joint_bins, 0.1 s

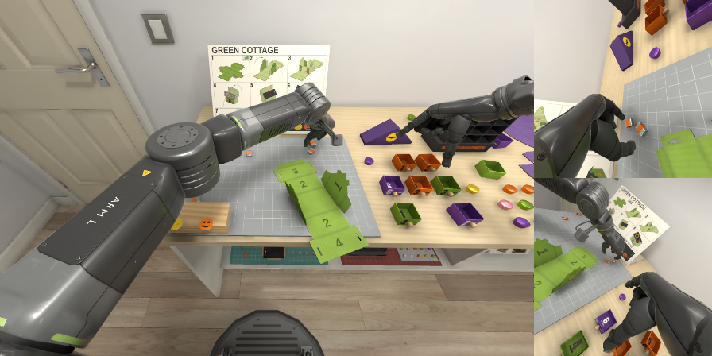R joints 86 76 -64 98 103 -72 -6, 473 -366 181, -7 13 -99, 87 49 0, 72, tips 15 -12 123, 15 106 124, 6 44 75, -10 40 66, -21 39 60. L joints 90 -13 -90 40 67 -50 -1, 646 -158 62, 28 20 -94, -58 82 0, 27, tips 15 -18 124, 15 -76 125, 6 -43 75, -10 -40 66, -21 -39 59. Torso joints 257. Base. Head 0 45. Camera 109 -4 493, 65 0 -76, 0 -100 0

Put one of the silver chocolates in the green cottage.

128 128 128 128 128 128 128 191 128 128 128 128 128 128 128 128 128 128 128 128 128 128 128 128 125 126 125 124 126 138 71 128 128 128 128 128 128 128 128 128 128 128 128 128 128 128 128 128 128 128 128 128
